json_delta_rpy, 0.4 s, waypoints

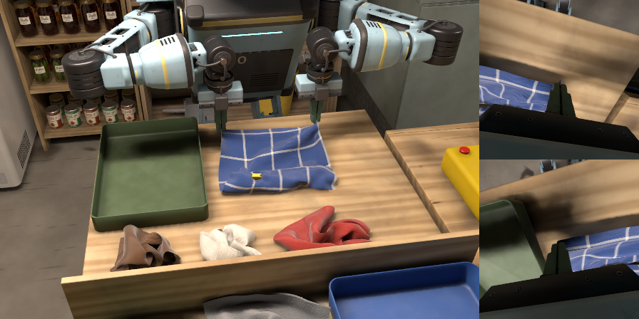R 348 -109 76, 2 -1 -100, 0 100 -1, 2. L 346 146 79, 0 0 -100, 0 100 0, 2. Base. Camera 1441 -201 832, -78 10 -62, 14 99 -1

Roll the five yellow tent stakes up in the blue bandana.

{"right": {"position": {"x": 25.8, "y": -0.2, "z": 40.4}, "rotation": {"roll": -0.4, "pitch": -3.2, "yaw": 0.0}, "grip": 0.00}, "left": {"position": {"x": 27.2, "y": 0.1, "z": 40.0}, "rotation": {"roll": -0.1, "pitch": -3.8, "yaw": 0.0}, "grip": 0.00}, "base": {"forward": -0.1, "left": 0.0, "turn_left": 0.0}}
